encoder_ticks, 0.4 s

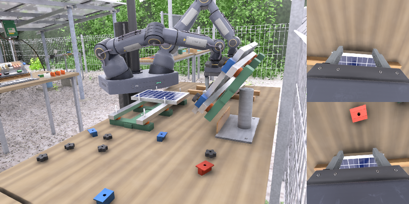R joints -34 89 39 44 -56 77 -51, 451 261 66, -1 0 -100, -87 -49 0, 80. L joints 45 25 -5 105 -19 36 -96, 312 511 66, 0 0 -100, 87 48 0, 80. Torso joints 578. Base. Camera 1373 -524 362, -87 40 -29, 43 90 -5
1656,3059,2491,2548,1414,2920,1470,80,2564,2332,1995,3244,1834,2454,951,80,578,0,0,2048

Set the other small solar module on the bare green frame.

1655,3074,2480,2546,1408,2905,1473,80,2565,2357,1992,3242,1830,2432,956,80,578,0,0,2048
